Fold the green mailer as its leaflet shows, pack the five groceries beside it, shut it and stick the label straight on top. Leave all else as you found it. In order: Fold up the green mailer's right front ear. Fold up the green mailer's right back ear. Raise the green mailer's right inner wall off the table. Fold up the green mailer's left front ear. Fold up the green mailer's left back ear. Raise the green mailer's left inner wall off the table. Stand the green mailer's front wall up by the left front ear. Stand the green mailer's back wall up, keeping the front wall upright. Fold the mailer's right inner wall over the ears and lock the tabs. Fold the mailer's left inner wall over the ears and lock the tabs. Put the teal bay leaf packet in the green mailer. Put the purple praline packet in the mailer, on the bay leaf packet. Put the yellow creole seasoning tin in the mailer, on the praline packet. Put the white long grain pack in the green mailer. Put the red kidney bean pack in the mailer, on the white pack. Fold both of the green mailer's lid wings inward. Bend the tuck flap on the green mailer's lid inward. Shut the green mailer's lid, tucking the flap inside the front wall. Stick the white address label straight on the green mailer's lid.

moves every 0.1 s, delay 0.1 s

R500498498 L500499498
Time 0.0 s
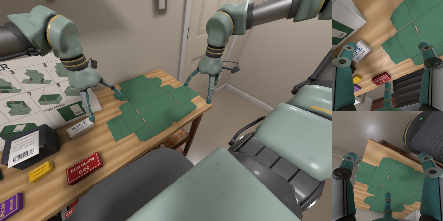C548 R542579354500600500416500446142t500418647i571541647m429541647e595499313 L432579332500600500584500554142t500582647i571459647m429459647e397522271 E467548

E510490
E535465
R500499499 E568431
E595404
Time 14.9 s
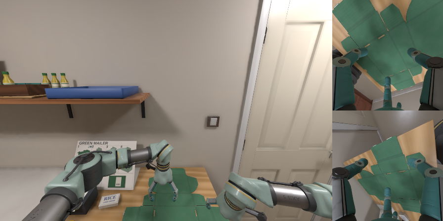C515 R559634336507594534419525447100t500442647i550529647m450529647e620572292 L495634359499600500501500600099t500558647i550471647m450471647e435568323 E500514

hold
hold
E500502
E502519
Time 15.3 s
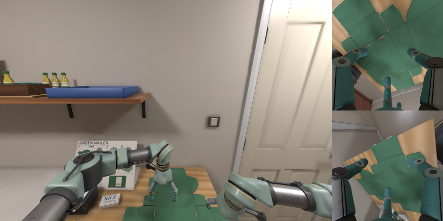C515 R559634336507594534419525447100t500442647i550529647m450529647e621572291 L496634359500600500501500600099t500558647i550471647m450471647e436568322 E500514

E507548
E512582
E516609
E518621
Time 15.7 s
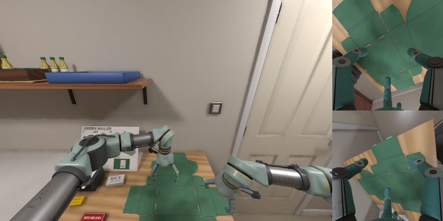C524 R562630335508594534418525449100t500442647i550529647m450529647e622569289 L498630359499600500503500600099t500558647i550471647m450471647e437565324 E501523

E517615
E513591
E508556
hold
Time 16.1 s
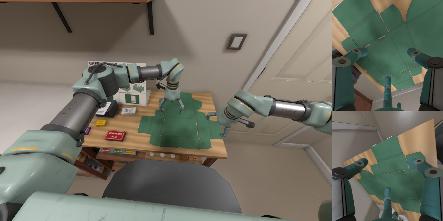C552 R569620334510594533415525455100t500442647i550529647m450529647e626559284 L508620362499600500510500599099t500558647i550471647m450471647e444555332 E505551

hold
hold
hold
hold
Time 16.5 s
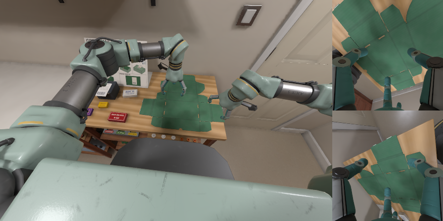C557 R570619334510594533414525456100t500442647i550529647m450529647e627557284 L509618363499600500512500599099t500558647i550471647m450471647e446553334 E506556

hold
R496515499 L497517499t500497500i499500500m501500500
R494532498 L496535498t500493500i495503500m505503500
R493546498 L495549498t500498500i499501500m501501500
R493546498 L495551499t500497500i496502500m504502500
R495532498 L495551498t500503500i501499500m499499500
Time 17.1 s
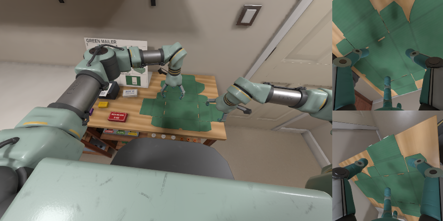C557 R569628334510594533414525456100t500442647i550529647m450529647e625563285 L509628363499600500512500599092t500553647i547473647m453473647e446559333 E506556

L495549498t500502500
L497536498
L498523498
L499515499
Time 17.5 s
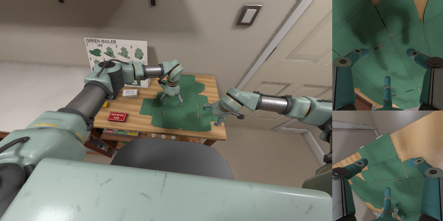C557 R568636334510594533414525456100t500442647i550529647m450529647e624568284 L507646363499600500512500599095t500556647i548472647m452472647e447570331 E506556

L499514499
L499510499500500499500
hold
Lm498501501
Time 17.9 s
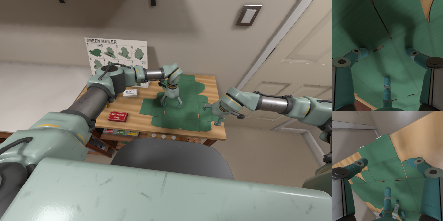C557 R568636334510594533414525456100t500442647i550529647m450529647e624568285 L508649364500600500512500599096t500556647i549471646m453471646e448573332 E506556

Li500501501
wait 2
Lm497501501
Lt500501500m497502501
R500499501
Li499501502
